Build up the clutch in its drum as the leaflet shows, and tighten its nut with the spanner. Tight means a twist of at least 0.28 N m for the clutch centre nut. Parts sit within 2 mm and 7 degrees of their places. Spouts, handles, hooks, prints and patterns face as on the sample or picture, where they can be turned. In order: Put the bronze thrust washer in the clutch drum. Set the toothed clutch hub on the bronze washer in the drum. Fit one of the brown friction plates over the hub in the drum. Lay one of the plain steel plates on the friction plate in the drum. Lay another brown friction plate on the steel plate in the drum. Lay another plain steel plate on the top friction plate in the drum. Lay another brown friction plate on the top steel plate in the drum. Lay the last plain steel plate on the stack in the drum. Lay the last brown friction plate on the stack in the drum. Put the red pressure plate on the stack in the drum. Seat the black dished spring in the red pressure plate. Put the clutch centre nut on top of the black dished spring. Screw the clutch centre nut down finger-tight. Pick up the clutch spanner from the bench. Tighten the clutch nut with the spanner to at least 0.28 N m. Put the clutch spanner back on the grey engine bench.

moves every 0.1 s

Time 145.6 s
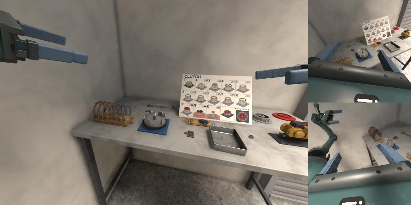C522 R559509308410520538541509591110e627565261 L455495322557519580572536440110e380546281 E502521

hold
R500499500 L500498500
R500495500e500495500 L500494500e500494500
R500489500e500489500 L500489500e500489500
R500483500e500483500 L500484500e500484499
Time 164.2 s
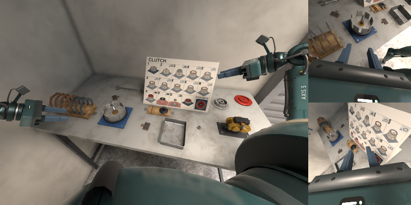C544 R575567360435558549567515573036e610586280 L402597332564564543556500417045e374569234 E481544

R533542522496512492500e499507492
R533542521496512493500
R533542521496512493500
R533542521497512493500
R534542521497513492500
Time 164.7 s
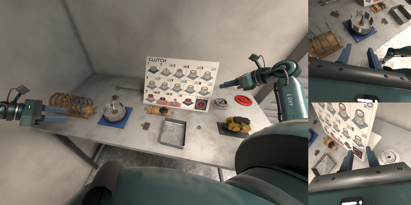C544 R593589370454569556582510556036e610588276 L402597332564564543556500417045e374569234 E481544

R534542521496513493500
R534541520496512493500
R533540520496512493500e497500506
R530536518497511493500e496500508
R525530515498510494500e496500508 L500500500
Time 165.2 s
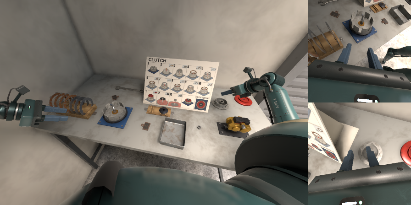C544 R610610380475577558593502538036e609588278 L402597332564564543556500417045e374569234 E481544

R518521510498507496500
R511512506499504498500
R505505503500502499500
hold
R500500501
hold
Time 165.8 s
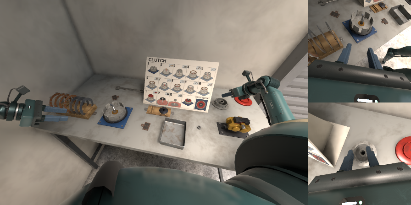C544 R614615382480579558595500532036e608588280 L402597332564564543556500417045e375569234 E481544

R500500500
hold
R501505499
R503511498
R502519501
R501524505
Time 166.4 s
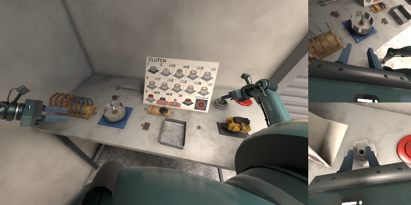C544 R614621382480579558595500532036e608589279 L402597332564564543556500417045e374569235 E481544

R499526507
R498523507
R499517505
R500512502
hold
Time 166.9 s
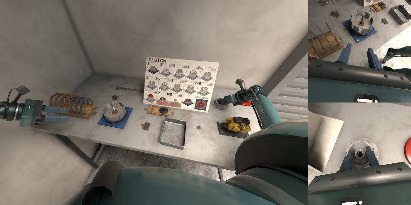C544 R614630385480579558595500532036e605590281 L402597332564564543556500417045e374569234 E481544

hold
R500500500
R500500500500500500464
hold
hold
hold
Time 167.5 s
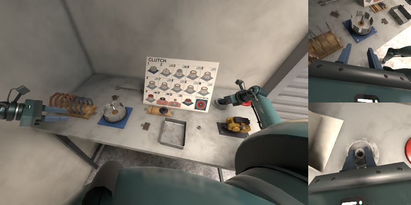C544 R614630384480579558595500532026e605591281 L402597332564564543556500417045e374569234 E481544

hold
hold
R500495500
R500487500e501499501
R500473500e504495502
R499462499500499500500e508490502
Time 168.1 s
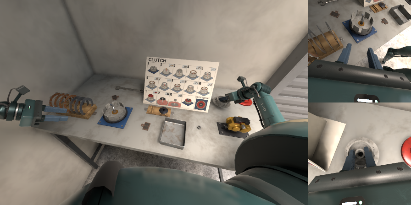C544 R614623384480579558595500532026e605590281 L402597332564564543556500417045e374569234 E481544

R498452497500498500500e512485502
R495449493500497500500e513485500
R488453482500496500500e511492492
R480462470500496500500e508501482
R474473461500496501500e503509475
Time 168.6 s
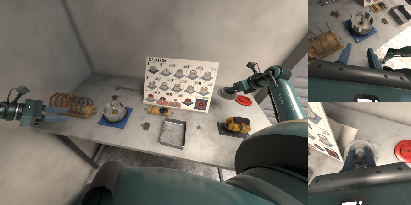C544 R608600375477579557593499538026e611585278 L402597332564564543556500417045e374569234 E481544

R471480457500496501500e499514472
R468485456500496501500
R465486457499496500500
R460488461499495500500
R455490467500495500500
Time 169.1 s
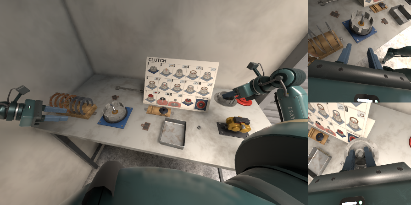C544 R590592354473579555590499544026e610591265 L402597332564564543556500417045e374569234 E481544

R450493475500494501500
R446496483500493501500e494506504
R443499492500492501500e495503513
R443501498500492500500e496499519
R443502502500492500500e496496525
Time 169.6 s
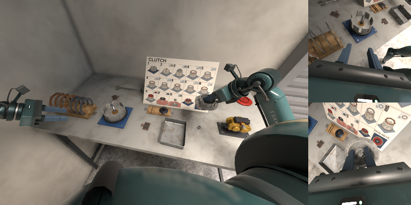C544 R562591349467579551583500555026e607593268 L402597332564564543556500417045e374569234 E481544

R443503504500492500500e493496529
R443503505500492501500e489497532
R444503505500492501500e484499534
R444503505500492500500e478502535
R443503506500492500500
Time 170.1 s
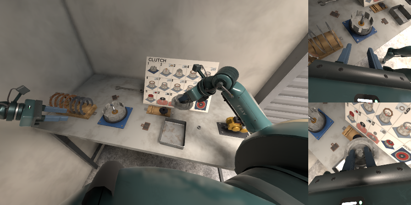C544 R532592351460579546575500566026e601592285 L402597332564564543556500417045e374569234 E481544

R443503506501492500500
R442503506500493501500
R442503506500493501500
R443503506500492500500
R443503505501492500500e455504522
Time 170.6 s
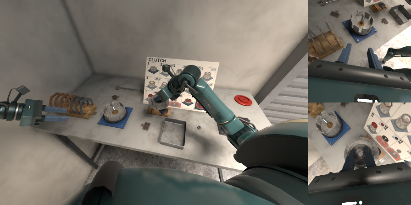C544 R503594354454579539565500576026e582594301 L402597332564564543556500417045e374569234 E481544

R442502505501492501500e454503519
R442502505500492501500e455499517
R442502506500492500500e456495516
R443503506501492500500e456494514
R442503505501492500500e456493511
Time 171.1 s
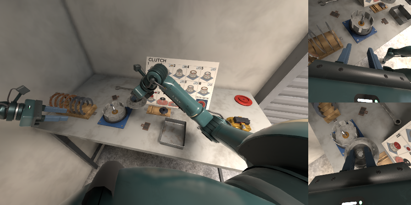C544 R473596357448579533554500584026e559593310 L402597332564564543556500417045e374569234 E481544

R443503505500492501500
R442502506500492501500
R443503506501492500500
R446504505501492500500
R459511504500493500500
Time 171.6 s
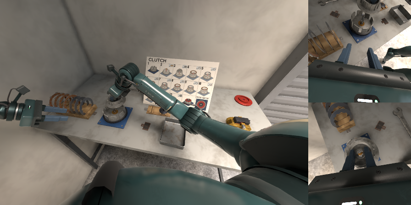C544 R445598360444579525541500591026e538586314 L402597332564564543556500417045e375569234 E481544

R473517502500494501500
R486518501500496501500
R494515500
R499508500500499500500
hold
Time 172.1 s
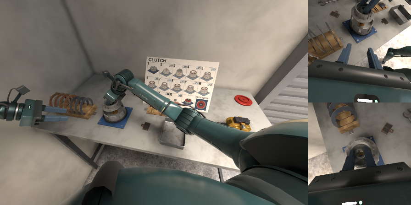C544 R439605360443579522536500593026e533586313 L402597332564564543556500417045e375569234 E481544

hold
hold
R502502498500500501500
R504504497500500502500
R504507497500500502500
R501509498
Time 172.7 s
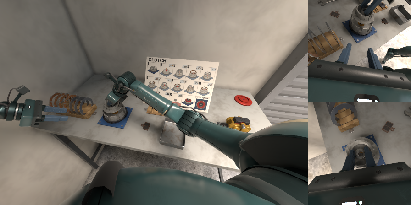C544 R441607359441578522536501593026e535588312 L402597332564564543556500417045e374569234 E481544

R500511499
R500511500e499506495
R500510501
R500510500
R500509500
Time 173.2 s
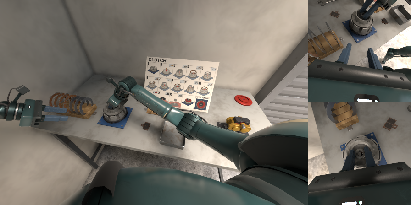C544 R441613359441578522536501593026e535590310 L402597332564564543556500417045e375569234 E481544

R500508500
R500504500
hold
hold
hold
R500504500
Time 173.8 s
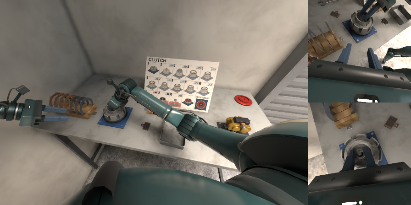C544 R441615359441578522536501593026e535591310 L402597332564564543556500417045e375569234 E481544

R500509500
R501513501
R501511501
R501506501
R500503501500500500510
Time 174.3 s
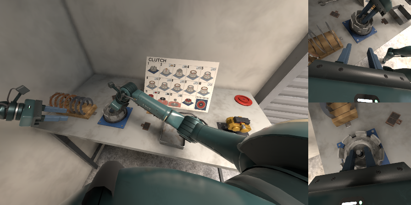C544 R441619359441578522536502593026e536592309 L402597332564564543556500417045e374569234 E481544

R500501501500500500507
hold
hold
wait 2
R500494500 L498501503502500503482
R501487499 L496501505505500506500
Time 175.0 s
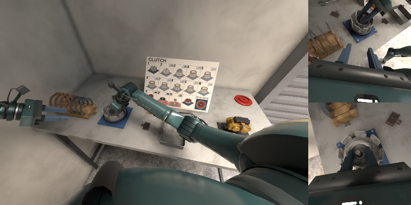C544 R440619359441578522536502593033e535592309 L402597333563564544556502417042e374569234 E481544

R502475499501500501500 L493502509508501511500
R507468497501500502500 L491503511510501514500
R522468491501500503500 L490503513511500515500
R538474484502500504500e536513495 L490503513511500515500
R547478480502499504500e543516490 L490503513512500516500
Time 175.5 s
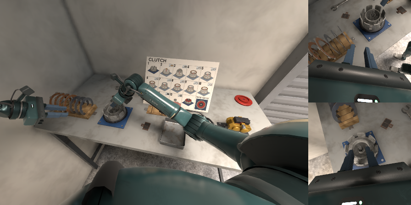C544 R449605356438575524536501593033e544593310 L397599339548569555551529419027e374568234 E481544

R548478479502499504500 L490502513512501516500
R548478480501500504500 L489502513512501515500
R548478480501500505500 L489502513511500515500
R547478481501500504500 L490502513511500515500
R545481481502499504500 L490502513512500516500
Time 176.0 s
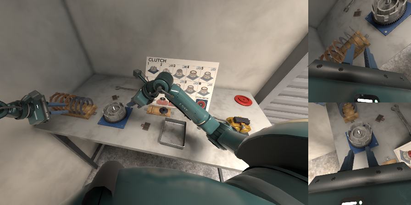C544 R474593346432568527537500593033e567597304 L392600346529566569539558428027e374569233 E481544

R535493485501499504500e534505482 L489502513512500516500
R523506490501500503500 L489501513512500515500
R511512495501500502500 L490501513511500515500
R504512499 L490501513511500515500
R501508500500500501500 L490501513512501516500
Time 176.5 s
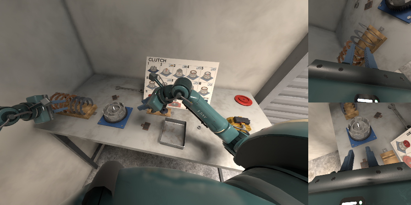C544 R485594341429564528536499593033e579600296 L387600352512556582519580442027e375571233 E481544

R500504500 L490501512512501516500
R500501500 L491501512511500515500
L491499512511500514500
L493499510509500512500
L495500507507500509500
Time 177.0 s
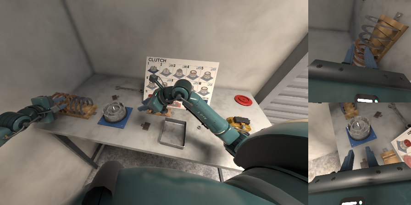C544 R485595341429564528537500593033e579600295 L382601359501541591496591459027e378576233 E481544

L497500503
hold
L499499500500500500500
L500500500
L500500501
L498499503
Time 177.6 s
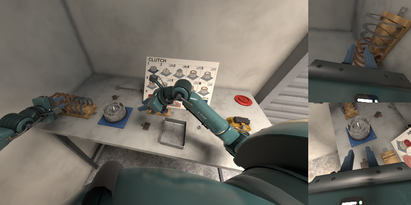C544 R485595341429564528537500593033e579600295 L381601359499538593493592462027e378577234 E481544

L496498508500501501500
L496502515
L498507522
L500511526
L500511527
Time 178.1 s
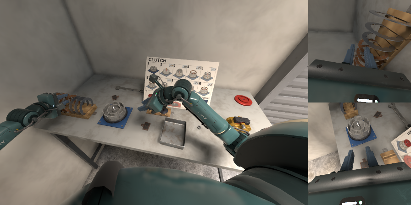C544 R485595341429564528537500593033e579600295 L380603368500538593491592463027e380576242 E481544

L499510524
L498507520
L499506514
L499505510
hold
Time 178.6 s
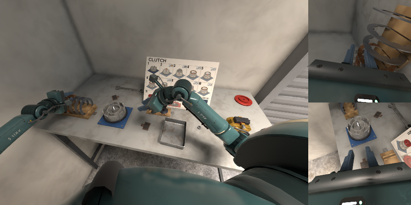C544 R485595341429564528537500593033e579600295 L380607378500538593491592462027e385575253 E481544

L499500502
hold
L500500500500500500473
hold
hold
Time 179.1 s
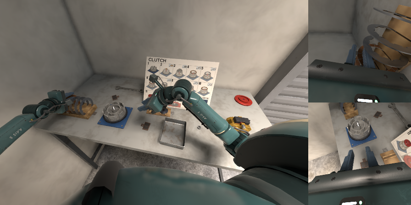C544 R485595341429564528537500593033e579600295 L380607378500538593492592463018e385575253 E481544

hold
hold
hold
L498495500
L498488500
L498476500
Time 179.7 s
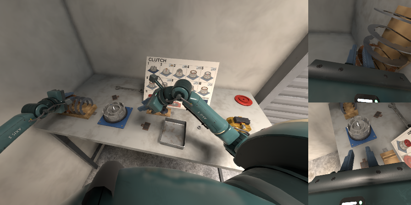C544 R485595341429564528537500593033e580600295 L380606377500540592492592461018e385574253 E481544

L498462501
L498454502
L501462500
L500472500
L499486500
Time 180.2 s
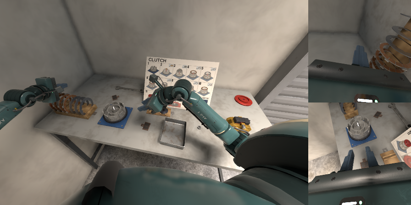C544 R485595341429564528537500593033e579600295 L380588378500538593491592462000e381569252 E481544

hold
hold
L500500500
hold
hold
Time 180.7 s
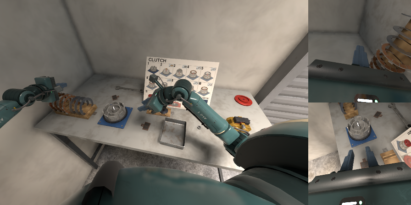C544 R485595341429564528537500593033e579600295 L379587378500538593491592462000e381568252 E481544

hold
hold
hold
L500501496500500500527
L500503490
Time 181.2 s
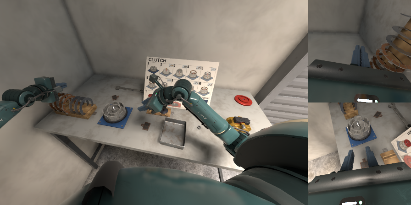C544 R485595341429564528537500593033e579600295 L379588377500538593491592462007e381569251 E481544

L500505481
L500507473
L501511465
L501514463
L501518471
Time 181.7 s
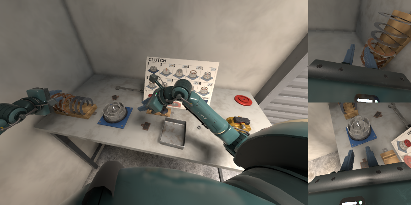C544 R485595341429564528537500593033e579600295 L379593361499538593491592462027e376571237 E481544

L501520484
L501519493
L500513498
L500506500
hold
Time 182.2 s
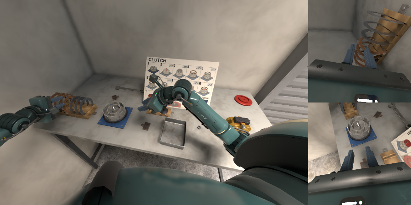C544 R485595341429564528537500593033e579600295 L380600358500538593491592462027e376574233 E481544

hold
hold
L500502504
L500504509
L500506516
L500508521500499500500
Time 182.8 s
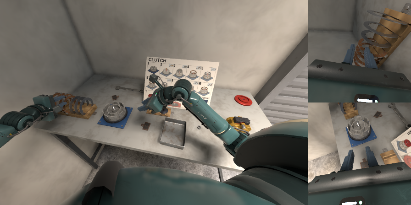C544 R485595341429564528537500593033e579600295 L380601363500538593491592462027e378574236 E481544

L500510524
L499511525
L499509522
L499507518
L499505513
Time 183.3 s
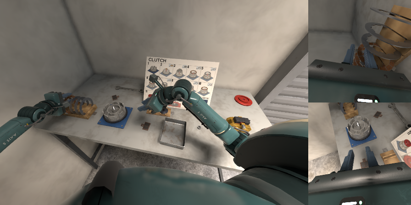C544 R485595341429564528537500593033e579600295 L379606374499538593492592462027e382575248 E481544

L498503509
L499502505
hold
hold
L500500499500500500473
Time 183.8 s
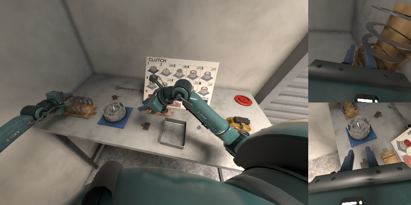C544 R485595341429564528537500593033e579600295 L379607376499538593492592462027e384574251 E481544

hold
L500500500
L499500500500500500500
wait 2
L498495500
L498488500
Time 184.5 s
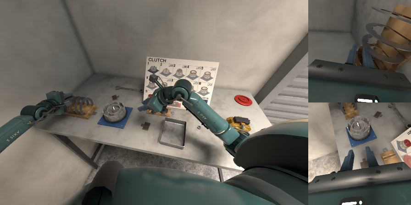C544 R485595341429564528537500593033e579600295 L379607376499538593492592462018e383574251 E481544

L498476500
L498462500
L498454501
L500458501
L500473501
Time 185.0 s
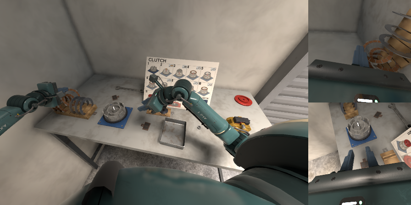C544 R485595341429564528537500593033e579600295 L379591376499538593492592463000e380569250 E481544

L500486501
hold
hold
L500502498496500501527
L500505495492499502500
